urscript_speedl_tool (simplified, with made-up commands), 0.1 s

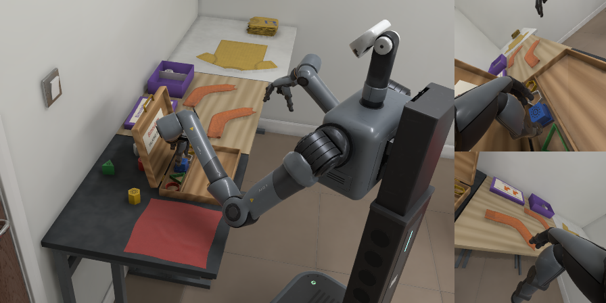R 254 967 1702, 0 100 0, -76 0 65, 96, tips 17 -13 122, 29 106 123, 6 107 125, -13 40 67. L -110 1035 1410, -2 100 3, -16 3 -99, 51, tips 17 -13 124, 27 -80 125, 6 -81 125, -13 -40 66. Base. Camera 1102, 3 58 81, 100 -5 0

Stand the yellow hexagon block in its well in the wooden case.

right: speedl(in_tool([0.000, 0.000, 0.000, 0.00, 0.00, 0.00]), a=5)
right: rq_move(0)
right: set_thumb([0.000, 0.000, 0.000])
right: set_index([0.000, 0.000, 0.000])
right: set_middle([0.000, 0.000, 0.000])
right: set_ring([0.000, 0.000, 0.000])
left: speedl(in_tool([-0.012, 0.168, -0.062, 0.19, -0.03, -0.53]), a=5)
left: rq_move(112)
left: set_thumb([0.000, 0.000, 0.000])
left: set_index([0.000, 0.000, 0.000])
left: set_middle([0.000, 0.000, 0.000])
left: set_ring([0.000, 0.000, 0.000])
set_base([0.000, 0.000, 0.00])
